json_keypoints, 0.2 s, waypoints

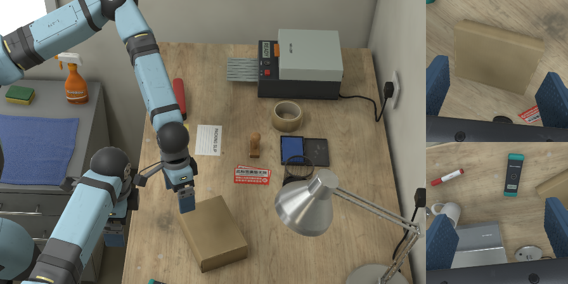R 482 -169 1252, 0 0 -100, 0 100 0, 94. L 593 49 1078, 9 -19 -98, -40 89 -21, 94. Camera 703 -1067 2452, -2 69 -73, 100 4 1
{"right": {"points": [482.3, -168.7, 1372.1, 482.3, -225.7, 1252.1, 482.3, -111.7, 1252.1]}, "left": {"points": [583.0, 72.5, 1195.1, 570.3, 100.0, 1065.7, 616.2, -1.5, 1089.9]}}

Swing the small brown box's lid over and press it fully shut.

{"done": true}
